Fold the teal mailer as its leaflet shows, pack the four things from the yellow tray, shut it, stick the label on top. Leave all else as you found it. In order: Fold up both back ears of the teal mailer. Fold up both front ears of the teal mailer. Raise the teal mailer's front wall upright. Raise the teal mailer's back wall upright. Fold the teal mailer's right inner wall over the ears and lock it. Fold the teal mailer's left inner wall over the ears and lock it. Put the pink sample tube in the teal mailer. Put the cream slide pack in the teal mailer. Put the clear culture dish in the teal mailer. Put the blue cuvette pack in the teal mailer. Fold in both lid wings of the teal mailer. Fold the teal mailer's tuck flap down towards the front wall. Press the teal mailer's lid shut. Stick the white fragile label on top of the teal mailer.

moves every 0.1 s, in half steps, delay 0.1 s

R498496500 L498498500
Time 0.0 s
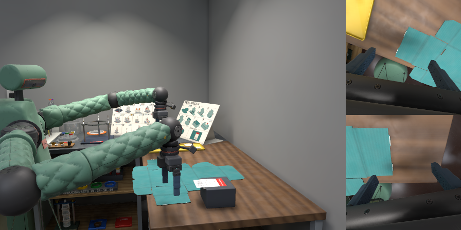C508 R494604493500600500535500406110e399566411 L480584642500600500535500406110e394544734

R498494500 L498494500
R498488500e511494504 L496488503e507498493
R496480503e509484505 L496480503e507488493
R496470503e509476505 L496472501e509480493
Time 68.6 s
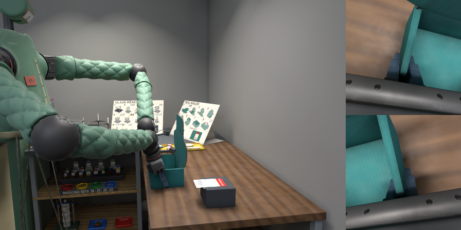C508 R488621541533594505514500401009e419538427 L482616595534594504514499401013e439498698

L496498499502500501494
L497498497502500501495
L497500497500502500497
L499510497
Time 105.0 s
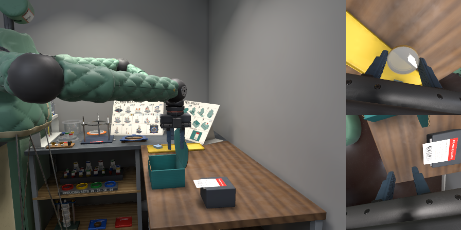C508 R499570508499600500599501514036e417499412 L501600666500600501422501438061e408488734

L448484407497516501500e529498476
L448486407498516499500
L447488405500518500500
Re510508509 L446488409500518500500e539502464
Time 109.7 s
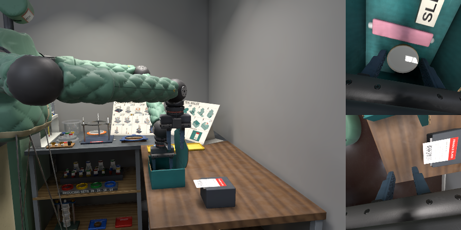C508 R499571507499600500599501514036e417500412 L483618581500600500401500484069e446500685

L494398506e495450515
L487418534500498500500e482466536
L477448564500494500497e469480557
Re511502512 L472470586500490500500e458486570
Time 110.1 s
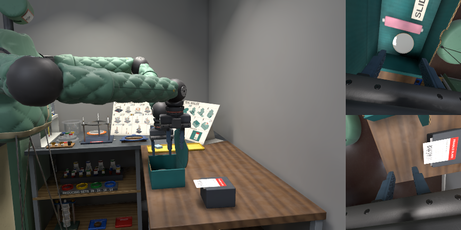C508 R499571507500600500599500514036e417500412 L482598584500600500401500484069e443488692

L467490594500490500500e457496568
L468496599500490500500e452496571
L470502598499490502500
L480502601500490500500
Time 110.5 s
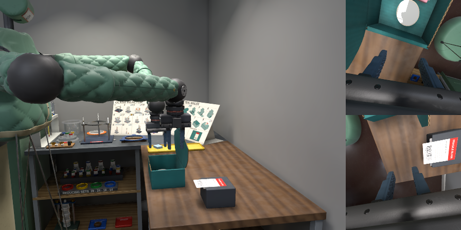C508 R499570507499600500599500514036e417499412 L476594604500600500403500476066e431484709

L488504601500490500500e447504560
L493508599502490501497
L497508600502490501500
L496510602500490500500
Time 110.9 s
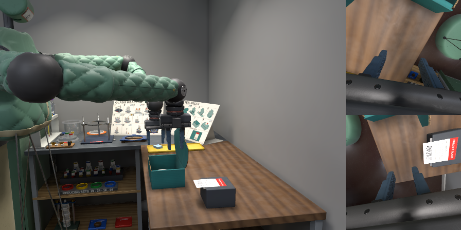C508 R499570507500600500599500514036e417499412 L473595626500600500405500469066e418484725

L496506602500490500500e445508545
L496506602500490500500e450506538
L498506598500490500500e450510536
L499506601502490501500e451508534
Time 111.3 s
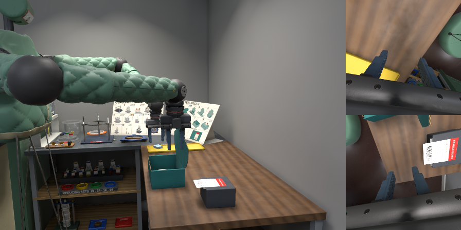C508 R499571508499600500599501514036e417500412 L473598648500600499408500462063e402486738

L496510602502490501500e455510529
L498506598501490498500e453508529
L497506600501490498500e453504527
L497508600500490500500e462508519
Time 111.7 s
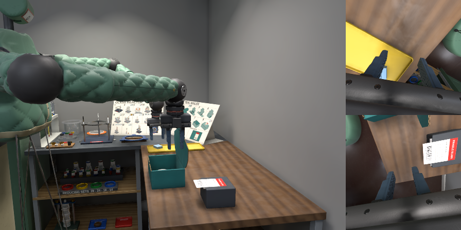C508 R499570508500600500599500514036e417499412 L473600671500600500411500455063e388487747

L498506598502490501500e465510518
L498506596502490501500
Re510502509 L498506590500492500500e466522514
L498502556501494498500e483518507
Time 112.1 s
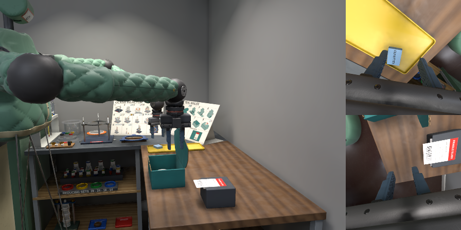C508 R499570508500600500599500514036e417499412 L472602693499600500415499448063e376489753

Le503508499
L499494497
hold
hold
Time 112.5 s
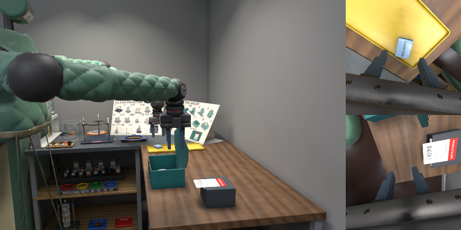C508 R499570508500600500599500514036e417499412 L472603701500600500416500446063e372491755

hold
L497496497
L497494497
hold
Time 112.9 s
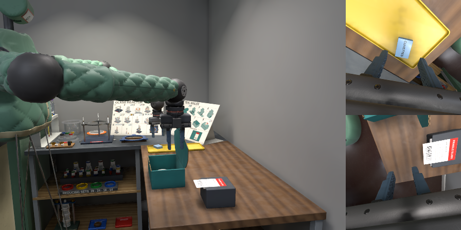C508 R499570508499600500599500514036e417499412 L472603700500600500416500446063e372491755

hold
hold
L494534500
L490568505500498500500
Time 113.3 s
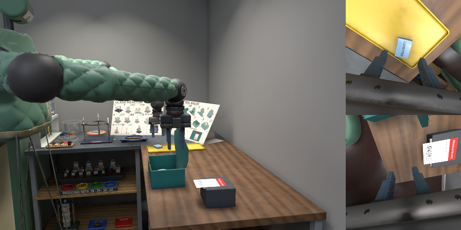C508 R499570508499600500599500514036e417499412 L472604700500600500416500446063e372491755

L492568504
L496554501
L496538499
L496524499
